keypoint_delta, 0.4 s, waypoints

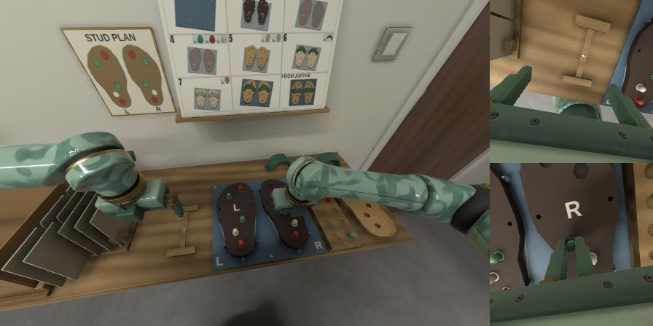R 127 452 279, -3 97 25, 99 0 14, 13. L -221 369 210, -1 99 14, 99 -1 15, 110. Base. Head 0 43. Camera 508, 0 68 74, 100 0 0

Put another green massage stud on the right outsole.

R499509500512499502487499498 L501500500504500500495500499 B500500500 E499500
